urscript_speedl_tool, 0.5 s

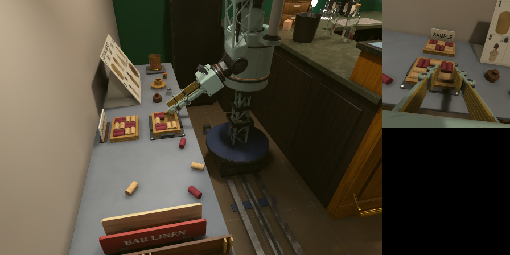R -89 550 948, -82 55 -16, -19 0 98, 45. Base. Camera 625, -1 58 81, 100 1 0

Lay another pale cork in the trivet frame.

speedl(in_tool([-0.029, 0.003, 0.016, -0.01, -0.01, 0.01]), a=5)
rq_move(168)
set_base([0.000, 0.000, 0.000])
